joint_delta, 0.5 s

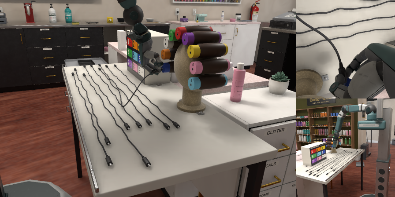R joints 13 78 80 -2 -136, 653 -177 121, 62 -57 -54, -14 60 -79, 0, tips 28 36 104, 19 54 107, 7 46 62. Torso joints 922. Camera 254 -1036 370, 34 87 -36, 93 -36 2

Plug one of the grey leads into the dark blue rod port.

R507477558458498500t493520487i506478483m500500500
